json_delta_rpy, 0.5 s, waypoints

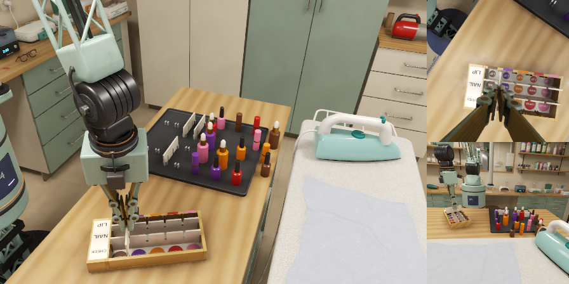R 617 -84 93, -4 7 -100, 90 45 -1, 2. Camera 956 -569 729, -22 78 -58, 95 30 4

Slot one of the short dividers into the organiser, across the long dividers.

{"arm": {"position": {"x": -0.5, "y": 0.5, "z": -16.2}, "rotation": {"roll": -3.9, "pitch": -2.5, "yaw": 0.1}, "grip": 0.00}}
